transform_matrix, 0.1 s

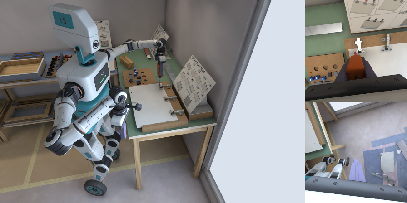R 379 -340 279, 0 0 -100, 0 -100 0, 0. L 435 457 178, 0 0 -100, 42 -91 0, 42. Base. Camera 636 -933 1028, -14 76 -64, 98 19 1
right matrix: 1.000 0.000 0.002 0.379 0.000 -1.000 -0.003 -0.340 0.002 0.003 -1.000 0.279; gripper: 0.000
left matrix: 0.906 0.424 0.001 0.435 0.424 -0.906 -0.001 0.457 0.000 0.002 -1.000 0.178; gripper: 0.042
base: 0.000 0.000 0.000

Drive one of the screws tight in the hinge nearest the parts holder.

right matrix: 1.000 0.000 0.002 0.378 0.000 -1.000 -0.003 -0.340 0.002 0.003 -1.000 0.279
left matrix: 0.904 0.427 0.001 0.435 0.427 -0.904 -0.001 0.457 0.001 0.001 -1.000 0.180; gripper: 0.001
